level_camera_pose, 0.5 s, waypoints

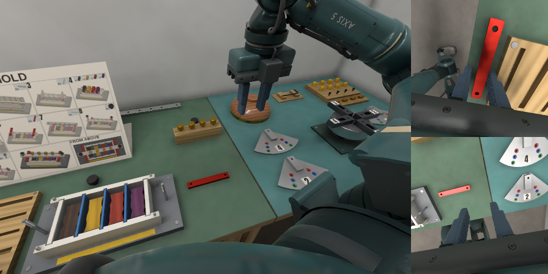R 102 227 335, 1 100 0, 96 -1 29, 36. L -442 451 16, 1 100 1, -29 -1 96, 27. Base. Camera 465, 0 69 72, 100 0 0
R526557334501600500596499529036 L390613254501600501471499596027 B500500500

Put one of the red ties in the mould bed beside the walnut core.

L389613254502600501471500596000
